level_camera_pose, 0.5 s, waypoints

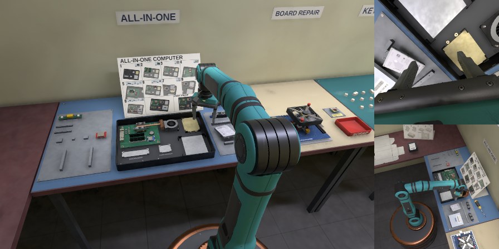R 103 709 871, 2 99 -14, -95 6 31, 84. Camera 786, 2 65 76, 100 -3 0
R526677468502599486405506531084

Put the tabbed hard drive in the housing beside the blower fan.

R550681465504597478404498471084
